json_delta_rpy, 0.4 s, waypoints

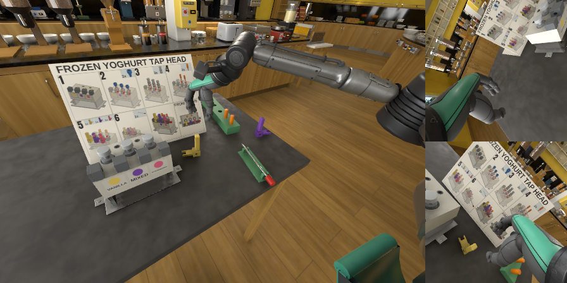R 568 -170 155, 1 2 -100, 90 44 1, 49, tips 15 15 124, 24 79 125, 6 79 125, -10 41 66, -22 39 59. L 394 367 217, 10 24 -97, -95 32 -2, 38, tips 15 -20 124, 24 -73 125, 6 -73 126, -10 -40 66, -21 -39 59. Base. Head -22 33. Camera 149 -33 428, 68 -31 -66, -36 -93 6

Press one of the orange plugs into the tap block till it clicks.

{"right": {"position": {"x": 62.9, "y": -143.7, "z": -40.1}, "rotation": {"roll": -1.0, "pitch": 0.1, "yaw": 13.6}, "thumb": {"thumb_x": 0.2, "thumb_y": -0.3, "thumb_z": 0.0}, "index": {"index_x": 0.1, "index_y": 0.2, "index_z": 0.0}, "middle": {"middle_x": 0.0, "middle_y": 0.1, "middle_z": 0.0}, "ring": {"ring_x": 0.0, "ring_y": 0.1, "ring_z": -0.2}, "little": {"little_x": 0.4, "little_y": -0.1, "little_z": 0.3}}, "left": {"position": {"x": 0.2, "y": 0.0, "z": 0.0}, "thumb": {"thumb_x": 0.2, "thumb_y": 0.6, "thumb_z": 0.0}, "index": {"index_x": 0.0, "index_y": -0.1, "index_z": 0.0}, "middle": {"middle_x": 0.0, "middle_y": -0.1, "middle_z": 0.0}, "ring": {"ring_x": -0.1, "ring_y": -0.2, "ring_z": -0.2}, "little": {"little_x": -0.4, "little_y": 0.0, "little_z": -0.6}}}
